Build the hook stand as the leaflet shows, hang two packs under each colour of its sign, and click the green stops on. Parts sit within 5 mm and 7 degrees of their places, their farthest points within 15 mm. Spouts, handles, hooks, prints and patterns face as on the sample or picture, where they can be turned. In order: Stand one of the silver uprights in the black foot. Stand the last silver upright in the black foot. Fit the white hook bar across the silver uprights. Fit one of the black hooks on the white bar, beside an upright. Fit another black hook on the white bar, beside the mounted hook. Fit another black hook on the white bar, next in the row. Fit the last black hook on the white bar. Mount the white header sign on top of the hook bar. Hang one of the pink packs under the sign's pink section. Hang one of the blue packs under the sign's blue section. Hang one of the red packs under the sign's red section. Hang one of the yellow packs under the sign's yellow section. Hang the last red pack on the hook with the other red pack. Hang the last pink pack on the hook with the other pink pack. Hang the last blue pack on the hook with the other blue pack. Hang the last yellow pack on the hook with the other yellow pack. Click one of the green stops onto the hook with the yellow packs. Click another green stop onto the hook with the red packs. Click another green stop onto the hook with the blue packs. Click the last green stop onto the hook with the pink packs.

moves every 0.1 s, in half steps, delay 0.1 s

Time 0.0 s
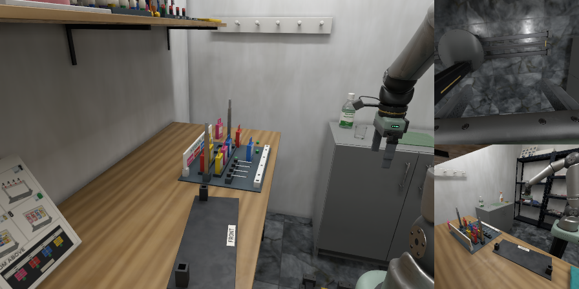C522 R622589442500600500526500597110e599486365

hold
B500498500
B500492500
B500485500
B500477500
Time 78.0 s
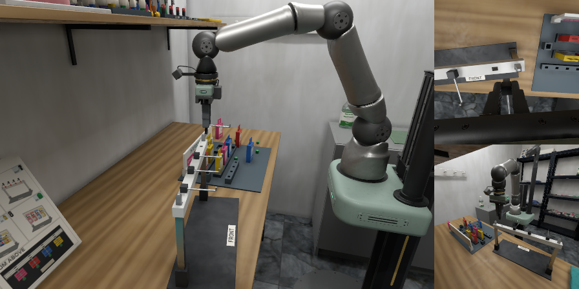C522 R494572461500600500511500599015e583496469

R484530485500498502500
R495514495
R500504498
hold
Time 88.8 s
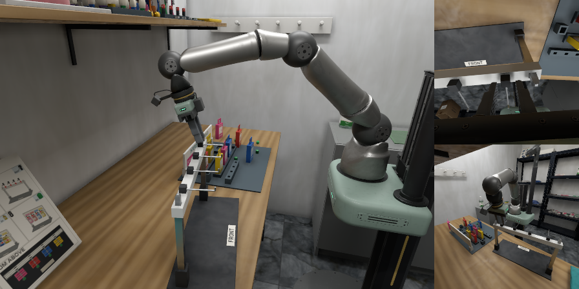C522 R490581456533594497511500599028e560515466

R488478536506532499500
R488482559508540498500
R489492579510544500500
R492502595511544501500
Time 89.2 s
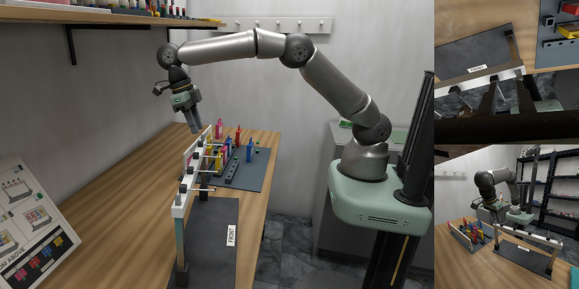C522 R487576464533594494533495594028e558516469

R498512601511542501500
R500518601509542502500
R502524598509540504500
R504528600511540503500
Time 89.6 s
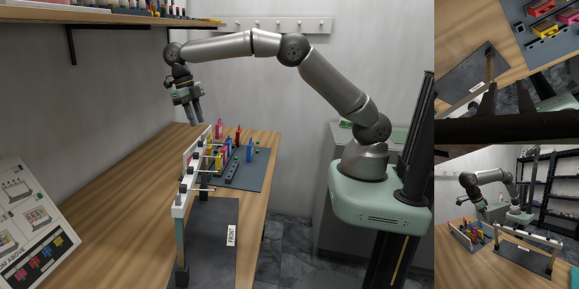C522 R486578485529595490562489578028e558516478

R505532598511542503500
R507538595510542506500
R511540594510542506500
R511542594510542506500
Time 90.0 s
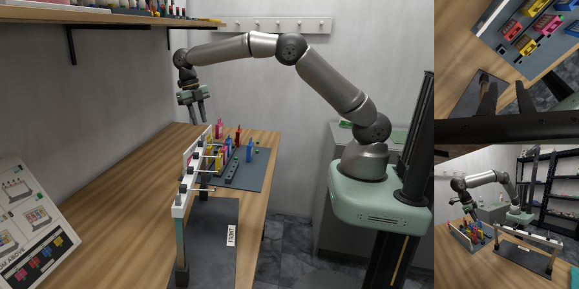C522 R487584504524597489581486557028e559516485

R511544594512542507500
R512544592512542507500
R512542592511542510500
R509546595511542510500
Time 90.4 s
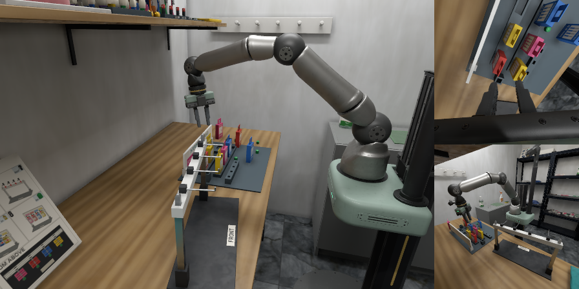C522 R490595527515598491597488523028e559517492

R509546588513542509500
R507546581513542509500
R507538562511536510500
R505534544508528508500e494510501
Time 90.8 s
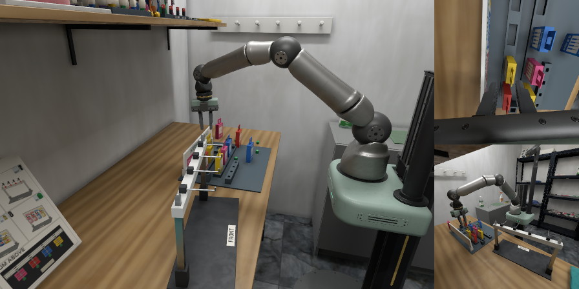C522 R491605547505600496599494490028e558520498

R501524522506518507500
R500514510503510503500
R501504504502504501500
hold
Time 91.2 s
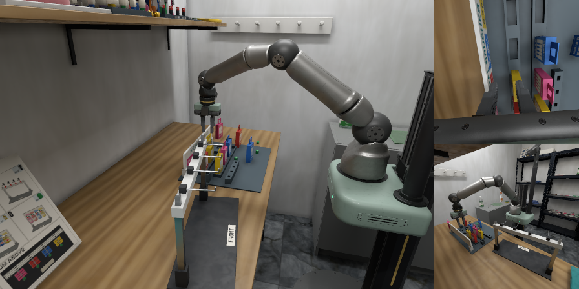C522 R492610553500600500597499475028e557522498

hold
R500500500
R498502500
R490506502
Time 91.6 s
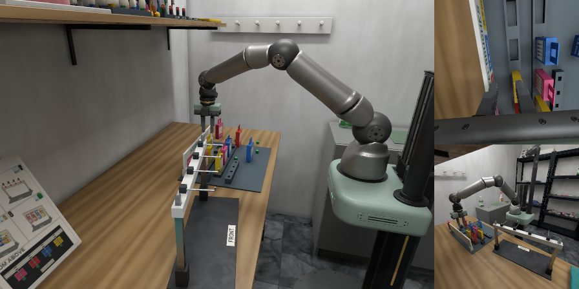C522 R492610554500600500597500474028e557522498

R479512505
R464522511
R454530513500502500500
R465542509
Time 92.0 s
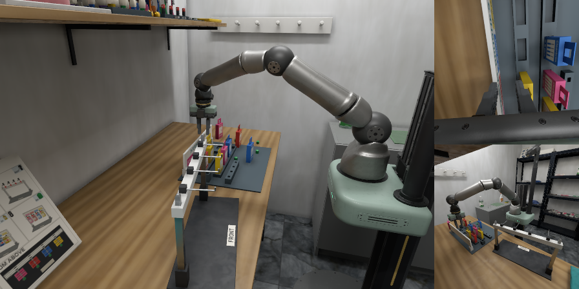C522 R486614555500600500597500474028e554527500

R483550504
R497542503
R498530500
R500516498
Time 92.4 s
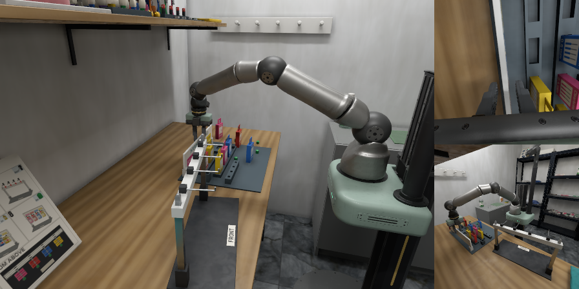C522 R483623556500600500596500473028e550535503

hold
hold
R500500500500500500472
hold
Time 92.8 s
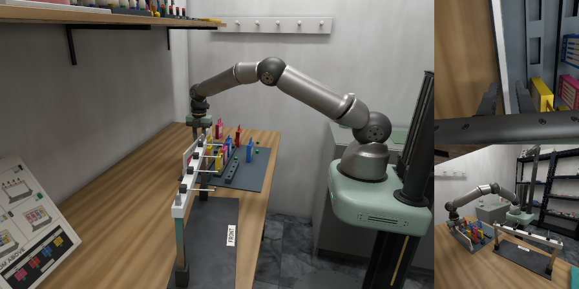C522 R483625556500600500596500473028e550536503

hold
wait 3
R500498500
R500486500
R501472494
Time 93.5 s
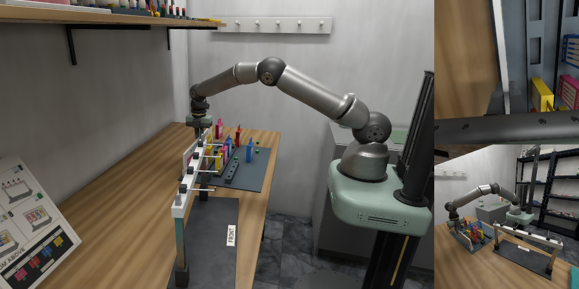C522 R482625556500600500596500473008e549536503

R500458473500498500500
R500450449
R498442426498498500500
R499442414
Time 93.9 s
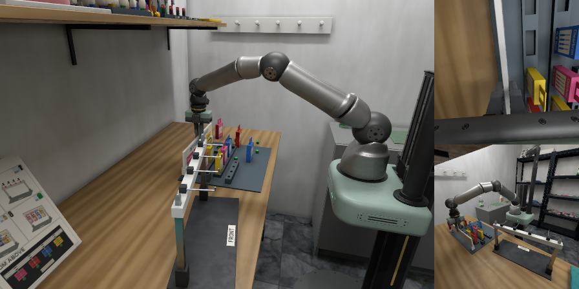C522 R482616550500600500597500474009e552530499

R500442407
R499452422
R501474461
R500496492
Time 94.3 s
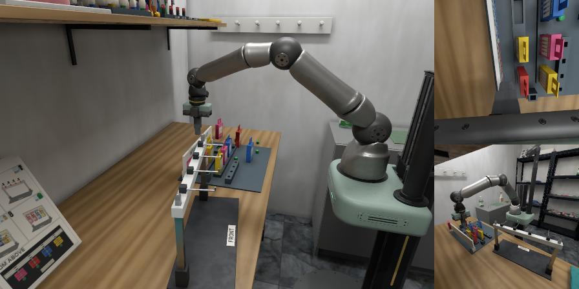C522 R482604532500600500597500475000e557519487

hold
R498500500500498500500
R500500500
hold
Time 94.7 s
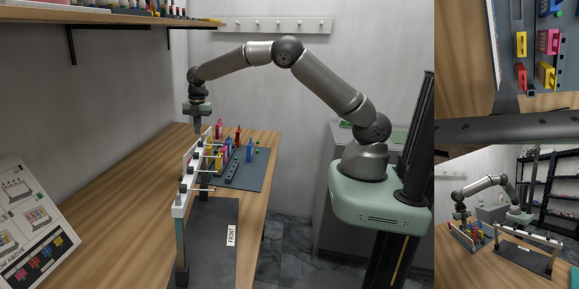C522 R482604531500600500597500475000e557519487

hold
R500500502500500500528
R506502509
R513506519
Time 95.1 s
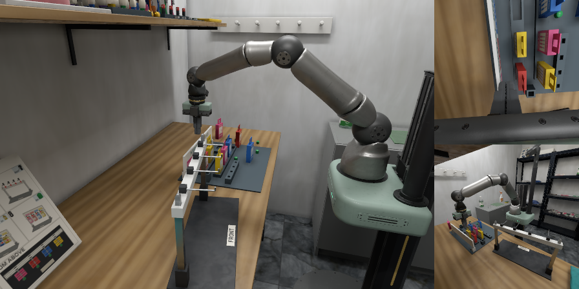C522 R482604531500600500597500475000e557519487

R523506542500502500500
R533508558
R537516565
R533524558
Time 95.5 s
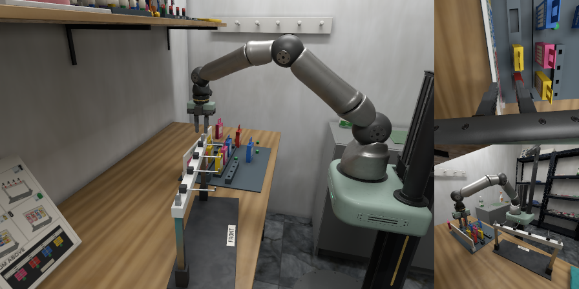C522 R487605539500600500597500474028e558518491

R522528538500502500500
R513524518
R503512505
hold
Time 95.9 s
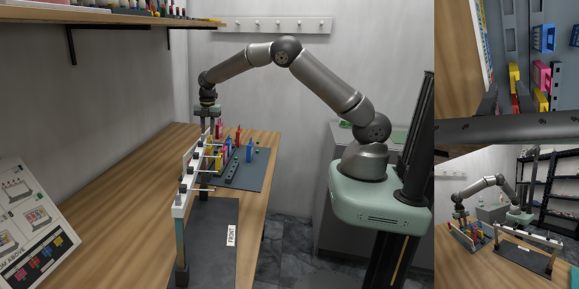C522 R492610547500600499596500474028e558519495

R500500500
hold
R498500500
R490504502
R479512507
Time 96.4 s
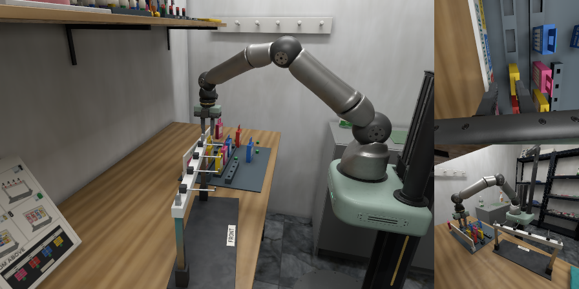C522 R492611548500600500596500474028e558519495

R464522511
R456530513
R466542511
R483548506
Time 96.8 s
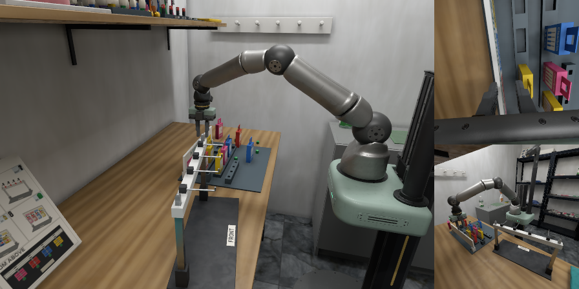C522 R485615550500600500596500474028e553527498

R494542501
R498530499
R500516500
hold
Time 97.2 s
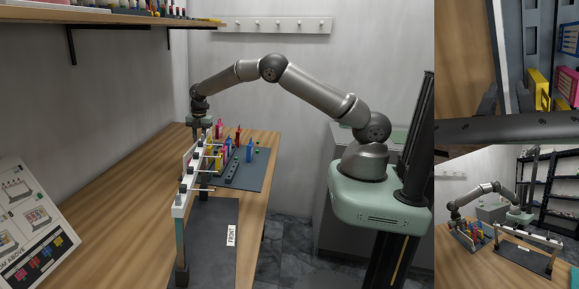C522 R483624551500600500596500474028e550533500

hold
R500500500500500500472
hold
hold
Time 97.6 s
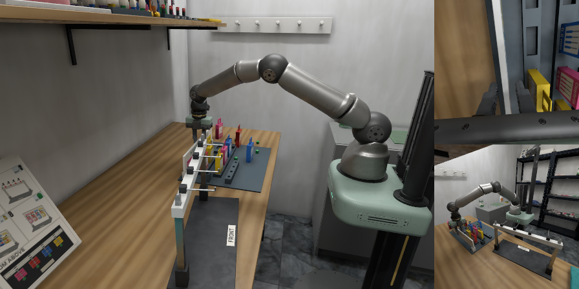C522 R483625551500600500596500474028e550533500

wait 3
R500498500
R500488498
R500474492
R500458473500498500500
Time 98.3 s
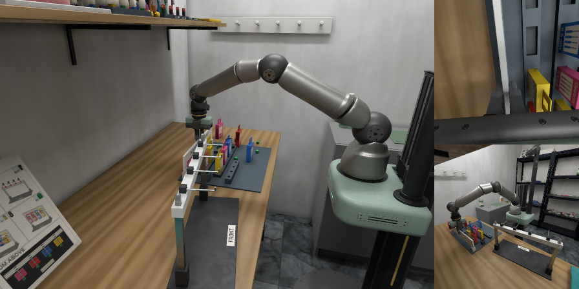C522 R483624551500600500596500474008e550533500

R500446451
R500438432
R499434420500498498500
R500434416
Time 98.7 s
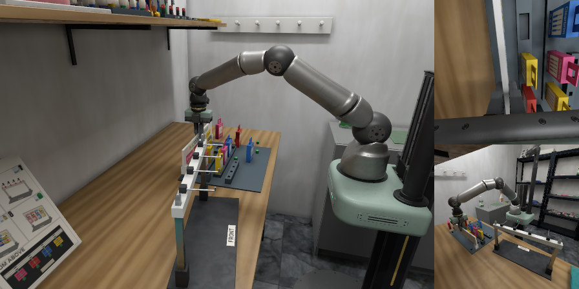C522 R483613541500600500597500474008e554525493

R500436416500498498500
R500436416
R498436416500498498500
R500436416
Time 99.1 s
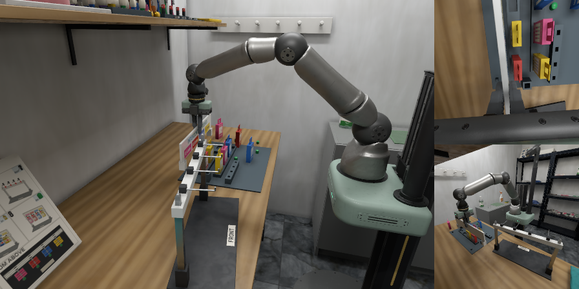C522 R483599522501600500597499476008e559515482

R500434416498498499500
R500432418
R499430420500498498500
R499428422500498498500
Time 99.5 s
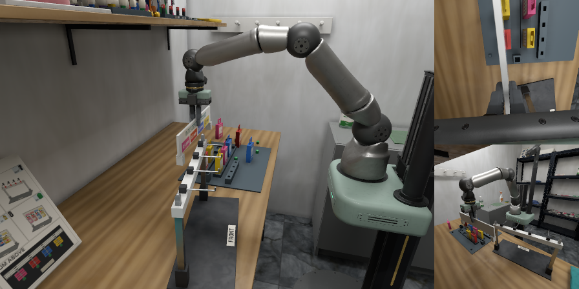C522 R483584504502600499597498477008e565509474

R500426426500498498500
R502426425500496498500
R503430419498496500500
R505444412498496500500
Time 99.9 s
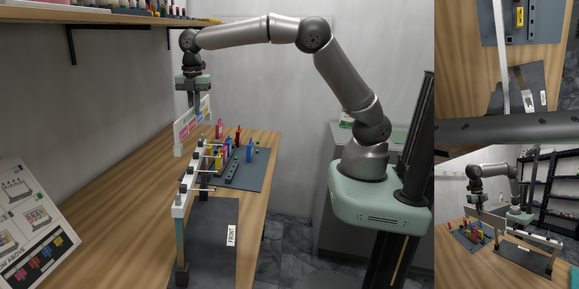C522 R483570489503600499598497478008e570505468

R506458406500494502500
R504472400500494502500
R505482396500494502500
R505490394
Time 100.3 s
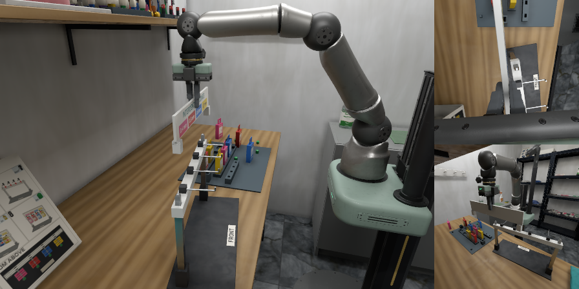C522 R484559466502600499598498482008e573503462

R505494394500496502500e505508453
R503496396500494502500
R505500396500494502500
R504504406500494502500
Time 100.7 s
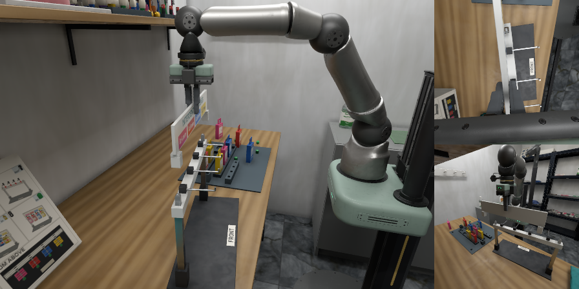C522 R485557446501600499599499485008e575505452

R504508417
R502508440500496500500
R502508465500496500500
R501506485
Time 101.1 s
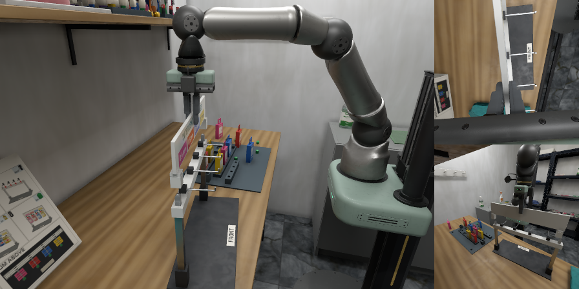C522 R486559425500600500599500490008e574508445

hold
hold
hold
R500504500
R500510500498500500500
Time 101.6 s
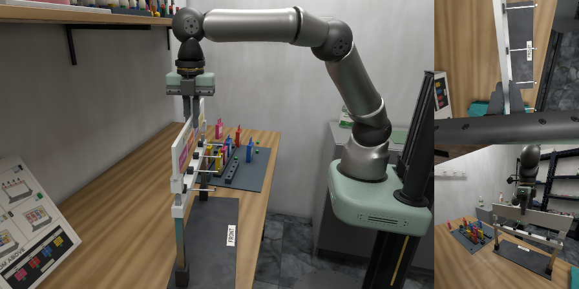C522 R487559423500600500600500490008e574508444

R502514500
R502516501
R500524500
R500530500
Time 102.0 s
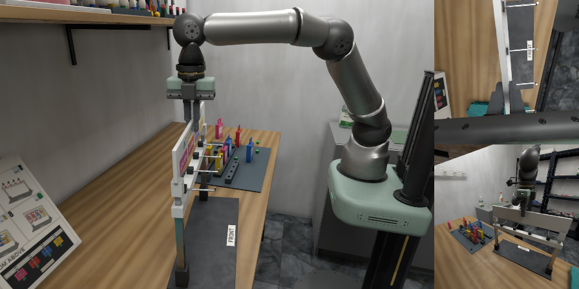C522 R487562423500600499600500490008e575508445

R500526498
R500518498
R500512500
hold
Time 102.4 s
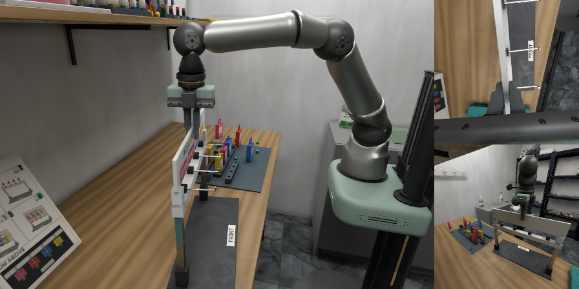C522 R487567423500600499600500490008e575508444

hold
R500502500502500500516
hold
hold
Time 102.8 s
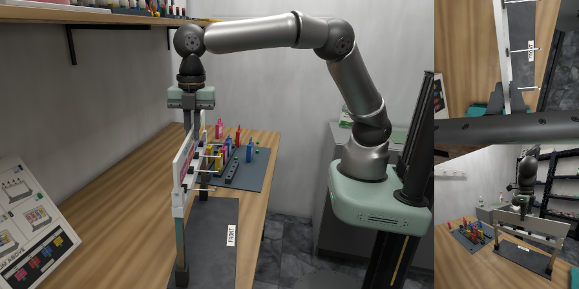C522 R487568423500600499600500490023e575508444

hold
R500498500
R500488500
R499474502
R501458512500498500500
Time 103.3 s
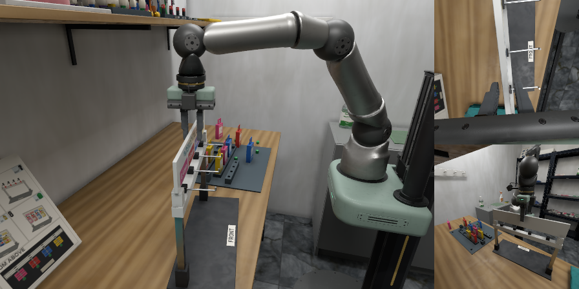C522 R487568423500600500600500490024e575508444

R502450524
R508458550500498500500
R510472576500496502500
R513482594
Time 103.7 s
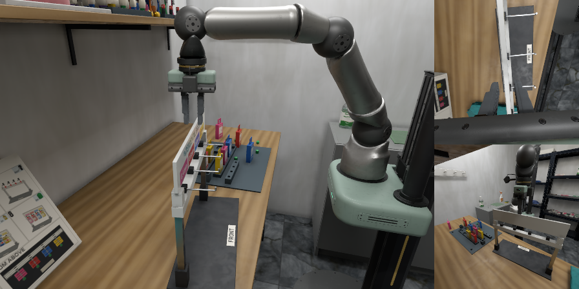C522 R487558429500600500600500492024e576506447

R513488604502496500500
R512496606
R514500606502498500540
R514502606502496501540
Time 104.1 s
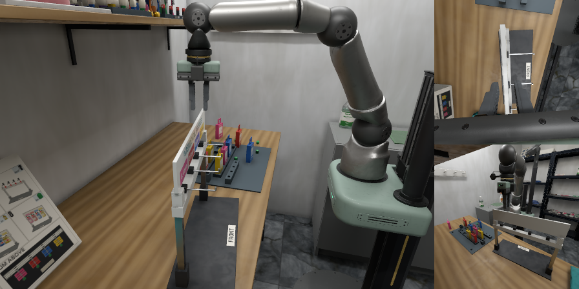C522 R490555448499600500600501494024e581500456

R514504606502496501537
R514508606502496500500
R512512606502494500500
R511516604502494501500
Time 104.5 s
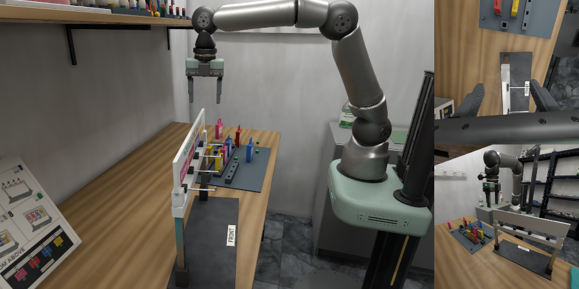C522 R493556474499600502600501497073e584496464

R511520604503494503500
R510528600503490503500
R510538599505484503500
R509546595505480505500
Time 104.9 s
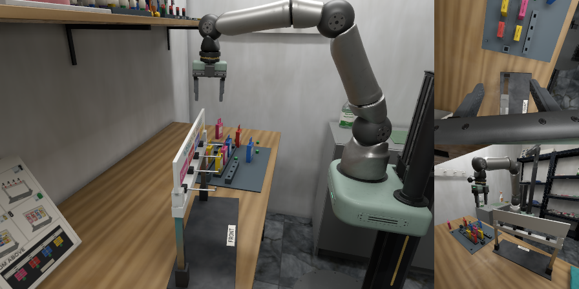C522 R495560494497600503600503502073e584495471

R510552592506478509500
R510554592508476508500e497500521
R512552592508474508500e494504524
R512550592508474508500
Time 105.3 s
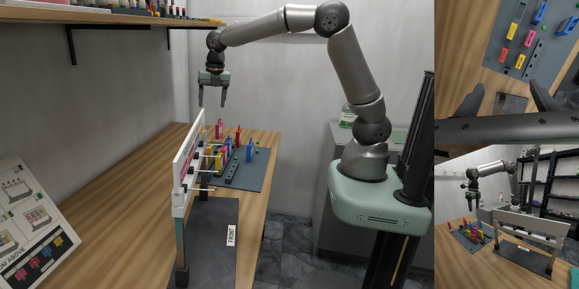C522 R497570515492599506598507518073e583495477

R515546595508476508500
R515544595508476508500
R514542598510476508500
R516540597510476508500
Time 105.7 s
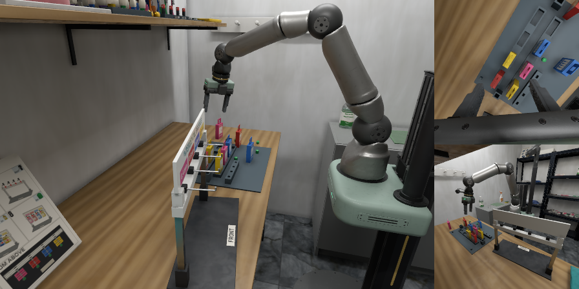C522 R500581536484598510592511537073e582497485

R516540597510476508500
R516540599510478506500
R516538597510478506500
R516536597512478505500
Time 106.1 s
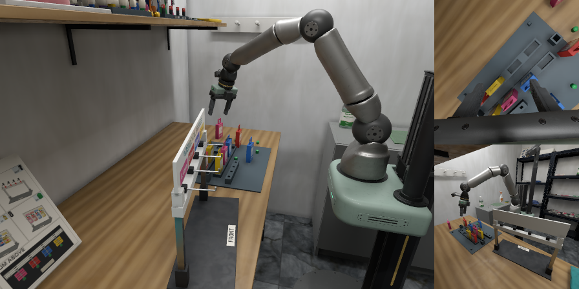C522 R503591561476596514582513556073e580500497

R516536599512478505500
R516538597512478505500
R516538599512478505500
R516536599512480505500
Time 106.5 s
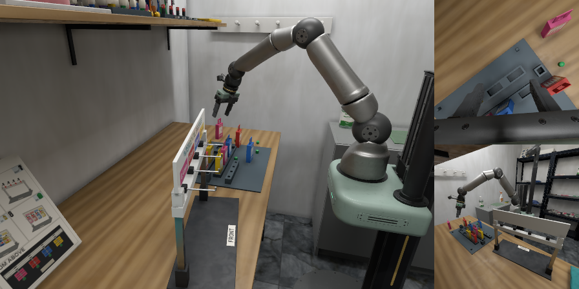C522 R507600582470594517571510570073e579506511

R516538599512480505500
R516538597514480505500
R514538598514480505500
R512536590512482505500
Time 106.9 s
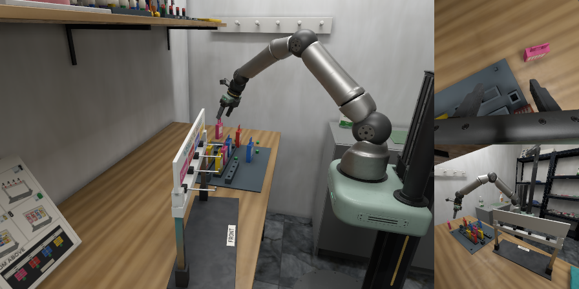C522 R510608604464591520559506581073e580515527

R511532578511484503500
R506524556509490502500
R502516533505494503500
R501508514
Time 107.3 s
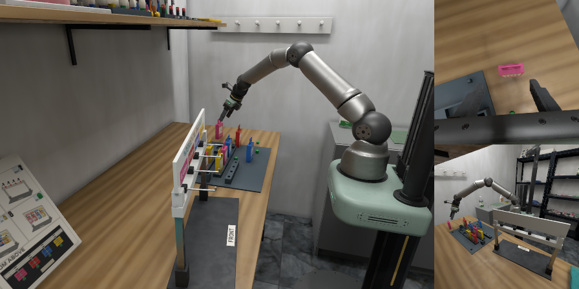C522 R512615621459588522549500587073e583525540

hold
hold
hold
R497506503
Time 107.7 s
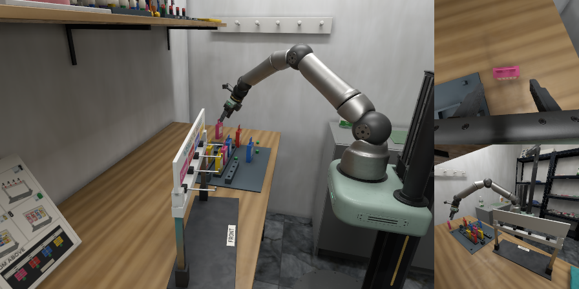C522 R512616623458588523548500588073e583527541

R491514504
R483528508
R478538512
R477544514
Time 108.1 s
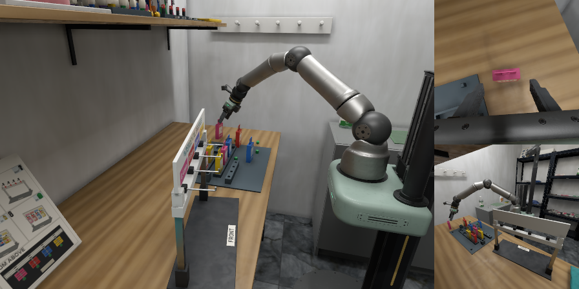C522 R510619624458588523548500588073e582530543

R478542512
R485532508
R491522506
hold
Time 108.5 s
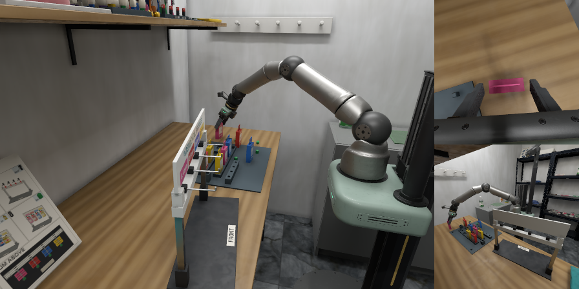C522 R506628626458588522548500588073e578539546

R498504500
hold
R500500500500500500476
hold
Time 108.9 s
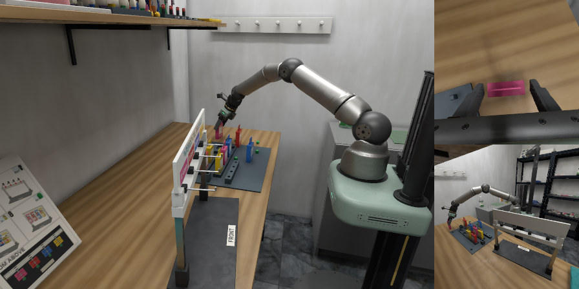C522 R505629627458588523548500588073e578540546

hold
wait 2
R500500500500500500496
R500492500
R500480498500498500500
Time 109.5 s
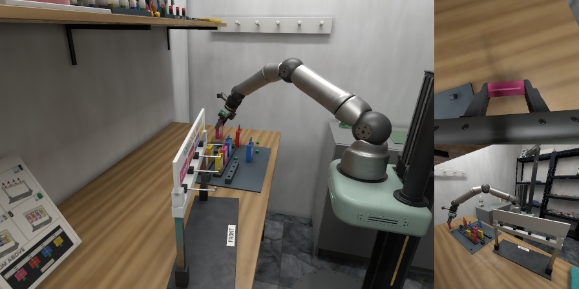C522 R505629627458588523548500588051e578540546

R504462484500496500500
R510446465500492498500
R515434443499490496500
R519434425499490496500e515414445
